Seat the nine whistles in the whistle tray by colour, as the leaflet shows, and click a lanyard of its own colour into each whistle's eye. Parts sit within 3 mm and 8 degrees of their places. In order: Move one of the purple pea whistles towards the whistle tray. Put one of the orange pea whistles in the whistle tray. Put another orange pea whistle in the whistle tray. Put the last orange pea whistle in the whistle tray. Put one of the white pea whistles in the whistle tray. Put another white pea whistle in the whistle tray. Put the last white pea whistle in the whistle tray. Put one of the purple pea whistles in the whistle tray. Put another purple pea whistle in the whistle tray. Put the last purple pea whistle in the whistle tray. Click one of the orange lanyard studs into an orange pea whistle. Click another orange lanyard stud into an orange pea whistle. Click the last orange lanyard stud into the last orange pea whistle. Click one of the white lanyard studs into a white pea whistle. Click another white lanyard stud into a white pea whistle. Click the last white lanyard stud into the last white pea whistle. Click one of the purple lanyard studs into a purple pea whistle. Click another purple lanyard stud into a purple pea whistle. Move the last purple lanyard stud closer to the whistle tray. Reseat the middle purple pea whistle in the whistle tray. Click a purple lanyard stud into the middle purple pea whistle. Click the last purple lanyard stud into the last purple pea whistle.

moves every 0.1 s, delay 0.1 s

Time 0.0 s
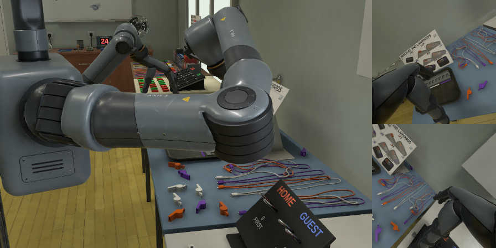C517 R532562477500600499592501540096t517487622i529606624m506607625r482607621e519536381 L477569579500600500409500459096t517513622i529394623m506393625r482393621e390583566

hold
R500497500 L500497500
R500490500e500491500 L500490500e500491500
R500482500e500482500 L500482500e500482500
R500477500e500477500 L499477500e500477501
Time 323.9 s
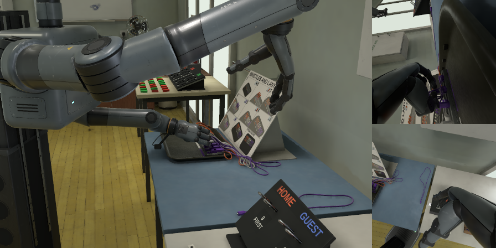C517 R536539456442574534579562500096t517487622i529606623m506607625r482607621e467522414 L520624600578546542445519581000t517466608i525446610m506456569r487458560e384586592

L499505498510503501500
L499505500
L500504501
L500504500
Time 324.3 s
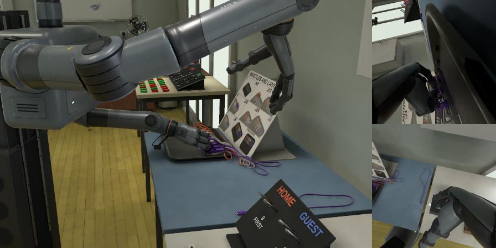C517 R536539456442574534579562500096t517487622i529606623m506607625r482607621e467522414 L520626599579542544448509585000t517466608i525446610m506456569r487458560e384586591

L500504499
L500504500
L500503500
L499503500
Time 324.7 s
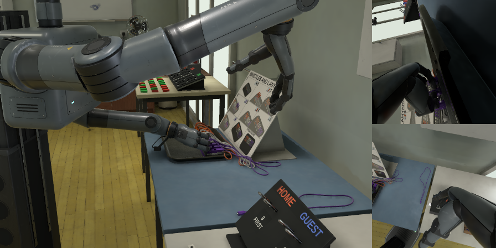C517 R536539456442574534579562500096t517487622i529606623m506607625r482607621e467522414 L520627599579542544448509585000t516466608i525446610m506456569r487458560e385586592

L498503500
L498502500t502496498i500503498r500500501
Li500504497m500500499
L500500501t502495498r500500499
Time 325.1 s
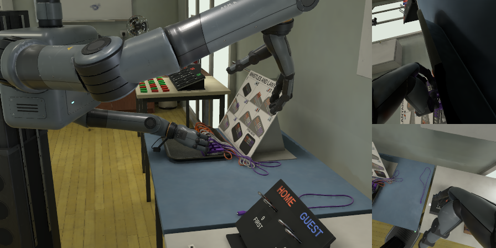C517 R536539456442574534579562500096t517487622i529606623m506607625r482607621e467522414 L520628599579542544448509585000t516466608i525446610m506456569r487458560e384586592

L500498501500500501500i500505497m500500498e500502497
L500496500500500502500r500500498e500503494
L500496500t502497498i500503498e500502496
Lm500500501r500500501e500500498
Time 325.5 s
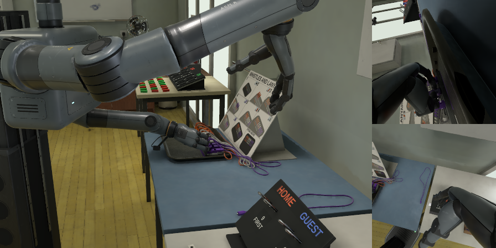C517 R537539456442574534579562500096t517487622i529606623m506607625r482607621e467522414 L519627599579543544448508585000t516466608i525446610m506456567r487458559e384586591

hold
Lm500500502
hold
hold
L500501500t501498499i500502499
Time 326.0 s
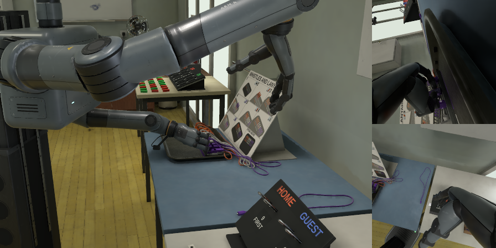C517 R536539456442574534579562500096t517487622i529606623m506607625r482607621e467522414 L519627599579543544448508585000t517467608i525446609m506456568r487458560e384586591

L500502500t500500501i500501500m500500499
Lt500501500i500499500
Lt500502500i500498500
Lt500503500i500497500
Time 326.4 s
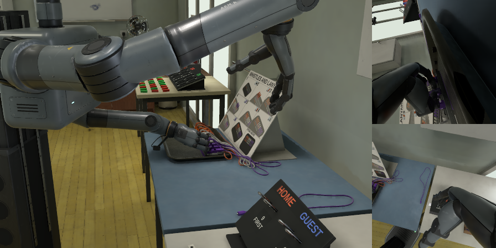C517 R536539456442574534579562500096t517487622i529606623m506607625r482607621e467522414 L519627599579543544448508585000t517467608i525446609m506456568r487458560e384586591

L501499500t500506500i501491500m500500503r500501502
L503495498t500504500m500500505r500501504
L506490497500501500500t500501500m500500506r500501505
L513482494499501503500e511509496
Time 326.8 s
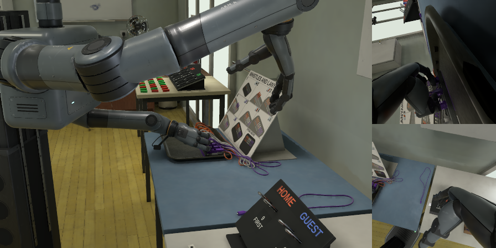C517 R536539456442574534579562500096t517487622i529606623m506607625r482607621e467522414 L520626599579543544448508585009t517472608i525437609m506456571r487459563e384587590

L522476489497502507500r500500502e522515496
L531481474495504512500m500500501r500500501e538519501
L537490459494506516500m500500501r500500501e552521504
L531495449493510520500e557517509
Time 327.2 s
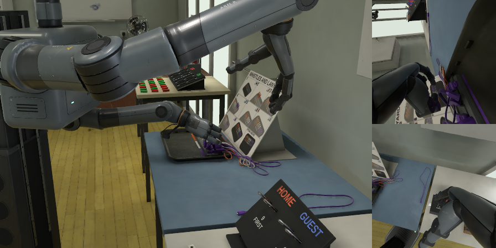C517 R536539456442574534579561500096t517487622i529606623m506607625r482607621e467522414 L531618590574556538451506587009t517471608i525436609m506456574r487460566e395592590

L520496442491515524500e560510514
L509497439492518528500e562504514
L503497437493518530500e566500508
L501498437495514531500e567498495
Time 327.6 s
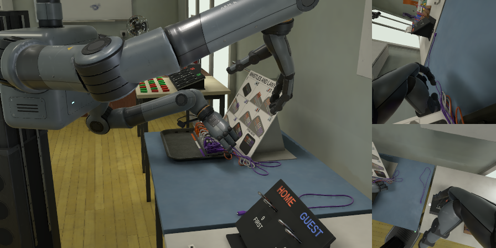C517 R536539456442574534579561500096t517487622i529606623m506607625r482607621e467522414 L539618564553583515470502595008t517471608i525436609m506456575r487460566e421598594

L502498436496508531500e566497482
L502499436495500530500e558496470
L502499435495492530500e549495460
L502499436494486528500
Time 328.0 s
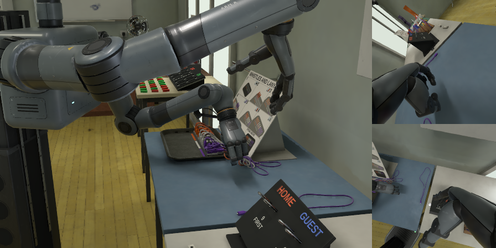C517 R537539456442574534579562500096t517487622i529606623m506607625r482607621e467522414 L538618535511599505476497597008t517471608i525436609m506456575r487460566e448596587

L501499436494484526500e532491466
L501501436493484524500e531487479
L501504438492486521500e528484488
L500512446493490517500e523485490
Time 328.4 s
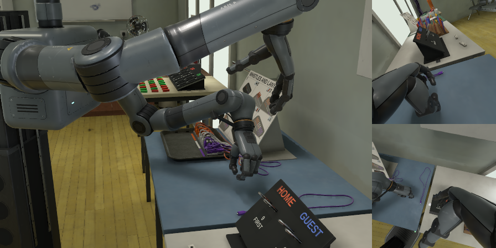C517 R536539456442574534579562500096t517487622i529606623m506607625r482607621e467522414 L538618506472596495456492590008t517471608i525436609m506456575r487460566e464592572

L499519457494494513500e516489489
L498517473495497508500e509495492
L498512488496498504500e503498499
L499506498498499501500
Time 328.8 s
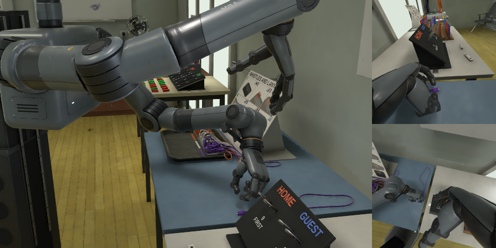C517 R537539456442574534579562500096t517487622i529606623m506607625r482607621e467522414 L536624490456589486451490587008t517471608i525436609m506456575r487460566e473587567

L500502501
hold
hold
hold
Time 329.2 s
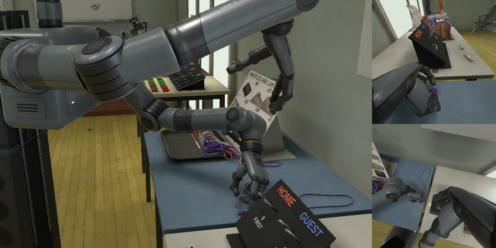C517 R536539456442574534579562500096t517487622i529606623m506607625r482607621e467522414 L536625490456588485451491587008t517471608i525436609m506456575r487460566e473586568

hold
hold
L501502498t500502500i500499500
L503506495
L504512491500500499500e506496496
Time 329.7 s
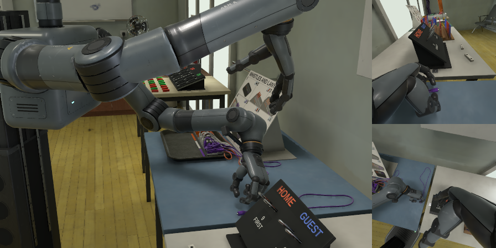C517 R536539456442574534579562500096t517487622i529606623m506607625r482607621e467522414 L537626489456588484451491587009t517472608i526436609m506456575r487460566e473586568

L505517489e508494498
L504518493e506495497
L502515497e502498497
L500510499e501499500
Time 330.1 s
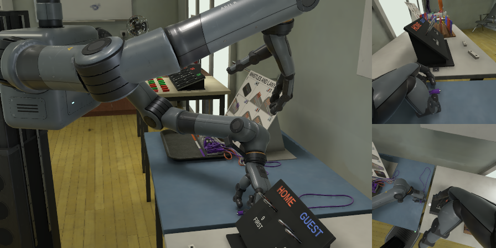C517 R537539456442574534579562500096t517487622i529606623m506607625r482607621e467522414 L539633486456589485451491587011t517473608i526435609m506456575r487460566e476584566

L500506500e502499502
L500503500e501499502
hold
hold
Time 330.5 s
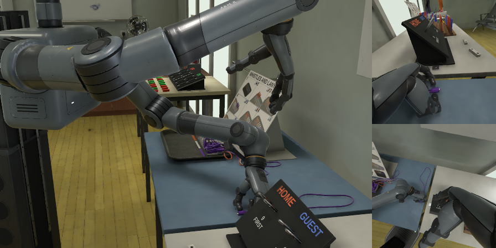C517 R536539456442574534579561500096t517487622i529606623m506607625r482607621e467522414 L539635485457589485451491587011t517473608i526435609m506456575r487460566e477584566

hold
L499500500t500495500i500506500
hold
L500499500
Li500506500
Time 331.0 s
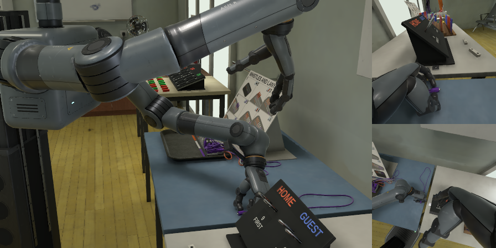C517 R536539456442574534579562500096t517487622i529606623m506607625r482607621e467522414 L539635485457589485451491587006t517470608i525439610m506456575r487460566e477584566

Lt500499500i500506500
Lt500499500i500506500
Lt500501500i500502499
Lt500498499i500503498m500500499r500500499
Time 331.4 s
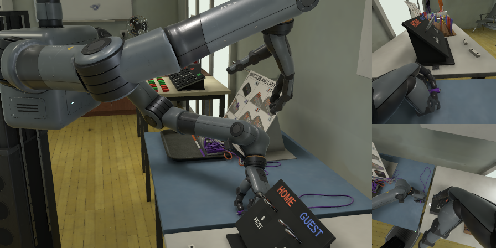C517 R536539456442574534579562500096t517487622i529606623m506607625r482607621e467522414 L539635485457589484451491587001t517468608i525445610m506456575r487460566e477584566

Lt501496498i500504497m500500497r500500497
L500496500
L500489500t501495498i500505498m500500497r500500497
L501479501m500500497r500500497
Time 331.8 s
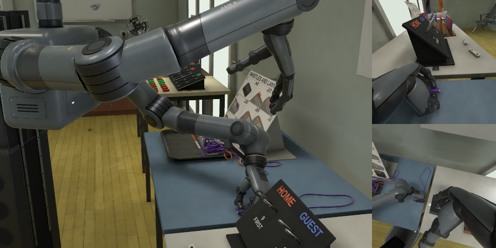C517 R537539456442574534579562500096t517487622i529606623m506607625r482607621e467522414 L539634485457589484451491587000t517468608i525446609m506456572r487460564e477583566

L503469501m500500497
L505454501501500497500t501496499i500504498m500500497r500500497
L507441501502500494500m500500497r500499498
L508436501503500490500
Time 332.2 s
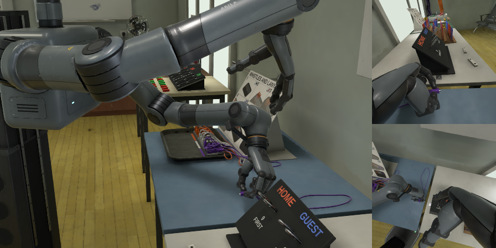C517 R537539456442574534579562500096t517487622i529606623m506607625r482607621e467522414 L541617486460590485450492586000t517468608i525446609m506456569r487459561e478582568

L508434501505499486500i500504497r500499499
L507435502507498484500m500500498r500499499
L506437506508497482500
L505443519510496479500
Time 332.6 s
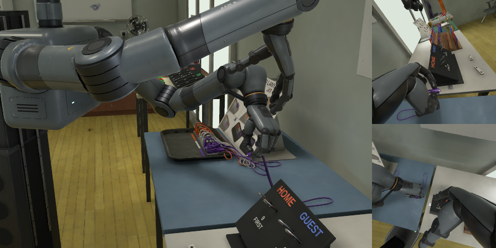C517 R537539456442574534579562500096t517487622i529606623m506607625r482607621e467522414 L545588487481598492447496585000t517468608i525446609m506456566r487458559e484576571

L504452534511495477500r500500499
L503470549512494477500
L501489559514493476500
L500501563514493476500
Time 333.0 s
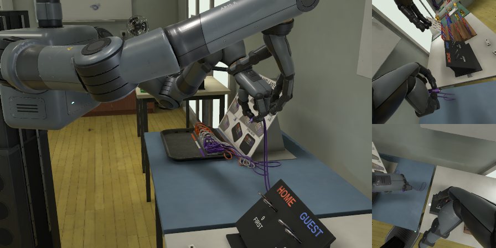C517 R536539456442574534579562500096t517487622i529606623m506607625r482607621e467522414 L548571504516598509439502579000t517468608i525446609m506456565r487458558e487571582

L500507564514494478500
L501509564513495480500
L503509563511496482500
L504509565508498485500
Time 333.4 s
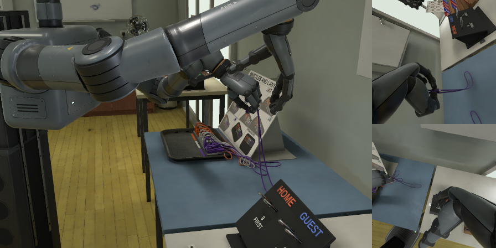C517 R537539456442574534579562500096t517487622i529606623m506607625r482607621e467522414 L549572533545584530434509575000t517468608i525446609m506456565r487458558e474572604

L506509565506500487500
L507510565505501489500
L505512563504502490500
L501520561503502491500t501497499
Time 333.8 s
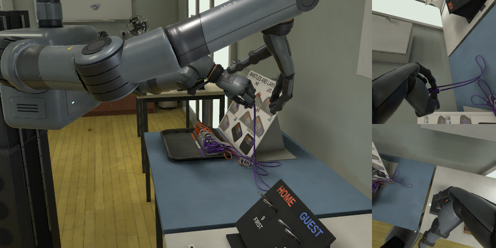C517 R537539456442574534579562500096t517487622i529606623m506607625r482607621e467522414 L552576562560571536437515576000t517468608i525446609m506456565r487458558e453570623

L495529556502502491500i500504498m500500501r500500501
L487540547502501491500t502496498
L480549536502501491500
L473554525502500491500m500499500
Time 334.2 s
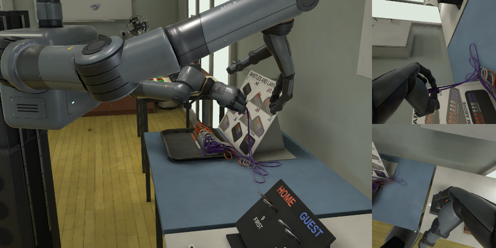C517 R537539456442574534579562500096t517487622i529606623m506607625r482607621e467522414 L549590584570561536442520579000t517468608i525447609m506456566r487458559e428569630

L467555516503499492500t501496498m500499499r500500499
L461552510503498493500
L458547506502498493500
L463537504501499495500
